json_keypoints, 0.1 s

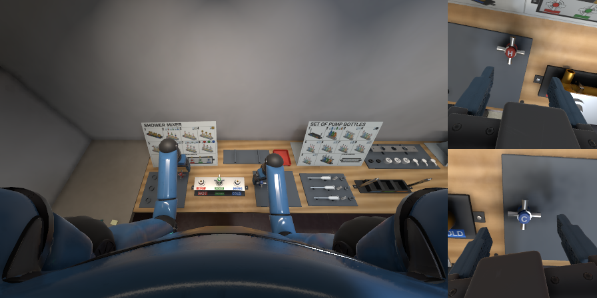R 412 -221 82, 0 0 -100, 23 -97 0, 94. L 458 239 130, 0 0 -100, -1 -100 0, 78. Base. Head 0 57. Camera 100 0 890, 54 0 -84, 0 -100 0
{"right": {"points": [411.7, -220.9, 201.8, 399.1, -165.2, 81.8, 425.0, -276.1, 81.7]}, "left": {"points": [457.7, 239.0, 250.4, 458.0, 190.3, 130.3, 458.6, 288.2, 130.6]}, "base": [0.0, 0.0, 0.000], "head": [0.001, 0.998]}

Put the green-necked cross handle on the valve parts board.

{"right": {"points": [411.0, -216.9, 211.5, 389.7, -163.9, 91.6, 432.7, -269.4, 91.4]}, "left": {"points": [444.8, 198.0, 276.1, 446.2, 149.3, 156.1, 446.7, 247.2, 156.3]}, "base": [-0.1, 0.0, 0.000]}
